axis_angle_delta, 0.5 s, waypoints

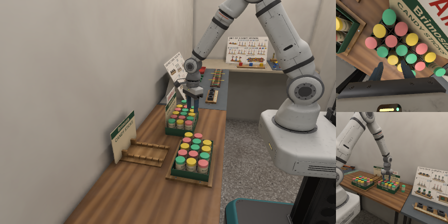R 487 -139 111, 0 1 -100, 62 -78 -1, 50. Base. Camera 441 801 569, 16 -88 -45, -99 -16 -4

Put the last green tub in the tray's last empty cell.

position: 5.5 -17.3 -0.4; rotation: -0.94 -0.32 -0.12 0.5
base: 0.0 0.0 0.0
